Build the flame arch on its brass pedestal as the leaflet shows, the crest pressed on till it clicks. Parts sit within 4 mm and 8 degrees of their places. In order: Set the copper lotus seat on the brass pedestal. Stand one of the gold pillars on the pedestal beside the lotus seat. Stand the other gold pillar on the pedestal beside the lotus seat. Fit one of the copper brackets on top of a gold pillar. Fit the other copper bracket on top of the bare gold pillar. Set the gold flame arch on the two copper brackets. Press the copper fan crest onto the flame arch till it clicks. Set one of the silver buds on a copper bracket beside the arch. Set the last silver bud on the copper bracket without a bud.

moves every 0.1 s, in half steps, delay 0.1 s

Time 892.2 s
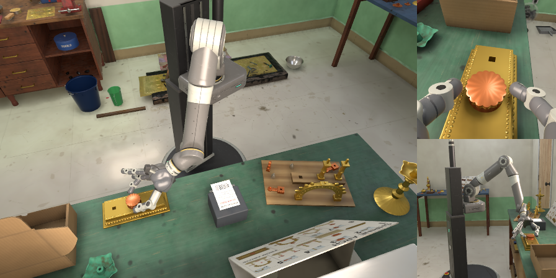C546 R430722389422551463458501591060t500457676i530622660m500540678r470620661e500596451

R507472502t500503499i500500499m500494498r500503497
R511466504t500511498i500497503m500482496r500499500
R518458507500498500500t500517496i500494505m500475493r500496503
R538456511500494500500t500501501i500505495m500501502r500507494
R562458516502490499500t500498502m500509504r500512490
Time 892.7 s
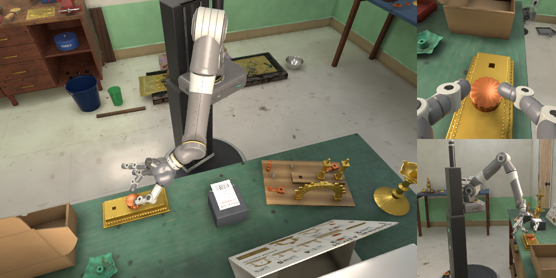C546 R433714390423551463457502590028t500470674i530619662m500521674r470615665e501589456

R588468522502486499500m500512504r500511491
R605478524500482500500r500504496e528466541
R612484524500478500500
R612486524503478500500
R616488526503478500500
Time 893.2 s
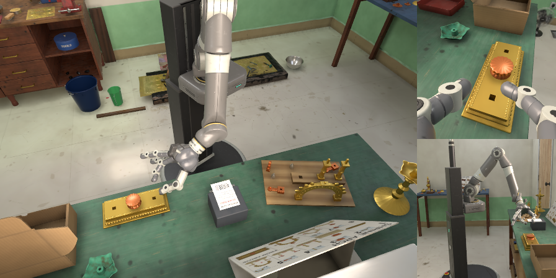C546 R458706395430552451444502583039t500467676i530624657m500530678r470624657e509579469

R616488526502478499500
R615488524502480499500
R615488524500480500500e525486531
R615488524500478500500e523488531
R613486525503478500500e525488531
